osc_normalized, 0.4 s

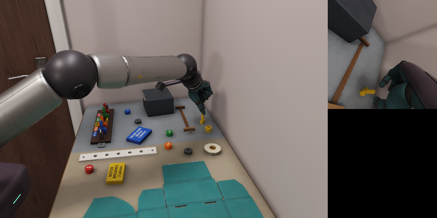R 596 549 62, 39 2 -92, -6 100 0, 11, tips 15 28 124, 15 66 126, 6 43 74, -10 40 66, -21 39 59. Base. Camera 605 -289 483, -16 88 -45, 99 17 -3

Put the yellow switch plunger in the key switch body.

[0.000, -0.006, -0.027, 0.000, 0.000, 0.000, 0.76, 0.000, 0.000, 0.000, 0.000, 0.000, 0.000, 0.000, 0.000, 0.000, 0.000, 0.000, 0.000, 0.000, 0.000, 0.000, 0.000, 0.000, 0.000]
